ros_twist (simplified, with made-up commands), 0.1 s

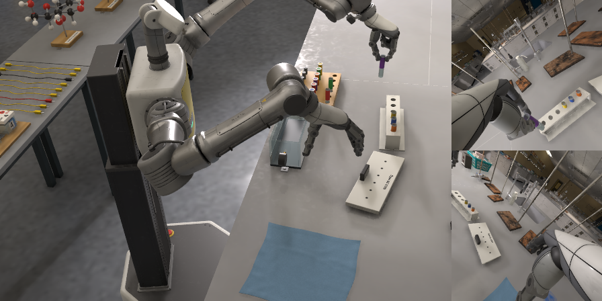R 521 -499 303, 0 0 -100, 100 0 0, 104, tips 9 -10 133, 25 112 135, 7 113 135, -11 113 131. L 776 43 232, -1 0 -100, -95 30 1, 3, tips 16 -37 134, 17 -63 135, 7 -48 68, -11 -46 60. Base. Camera 331 -1611 1184, -5 79 -61, 100 -1 -9

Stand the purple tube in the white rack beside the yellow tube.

right_twist: {linear: {x: -0.001, y: -0.003, z: -0.001}, angular: {x: 0.00, y: 0.00, z: 0.00}}
right_gripper: {position: 0.104}
right_thumb: {thumb_x: 0.000, thumb_y: 0.000, thumb_z: 0.000}
right_index: {index_x: 0.000, index_y: 0.000, index_z: 0.000}
right_middle: {middle_x: 0.000, middle_y: 0.000, middle_z: 0.000}
right_ring: {ring_x: 0.000, ring_y: 0.000, ring_z: 0.000}
left_twist: {linear: {x: 0.080, y: -0.167, z: -0.119}, angular: {x: 0.00, y: 0.00, z: 0.00}}
left_gripper: {position: 0.000}
left_thumb: {thumb_x: 0.000, thumb_y: 0.000, thumb_z: 0.000}
left_index: {index_x: 0.000, index_y: 0.000, index_z: 0.000}
left_middle: {middle_x: 0.000, middle_y: 0.000, middle_z: 0.000}
left_ring: {ring_x: 0.000, ring_y: 0.000, ring_z: 0.000}
cmd_vel: {linear: {x: 0.000, y: 0.000}, angular: {z: 0.00}}
